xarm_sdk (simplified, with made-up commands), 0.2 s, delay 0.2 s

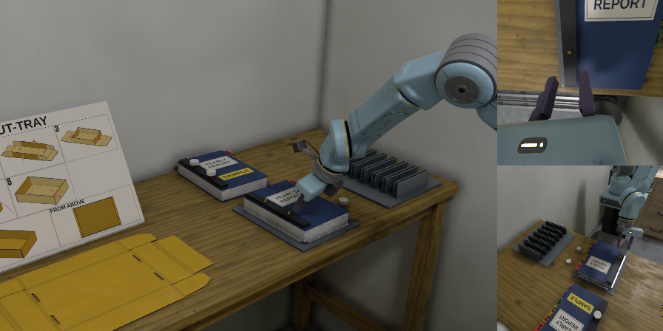R 659 197 893, 43 8 -90, 20 -98 1, 35. Base. Camera -179 1120 1531, 68 -60 -41, -65 -76 3
arm.set_servo_cartesian([659.1, 196.7, 892.9, 179.2, -26.2, 12.1])
arm.set_gripper_position(410)
base.move(0.0, 0.0, 0.0)

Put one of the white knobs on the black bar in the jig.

arm.set_servo_cartesian([671.9, 159.0, 896.7, 177.7, -18.7, 51.9])
base.move(-0.1, 0.1, 0.0)
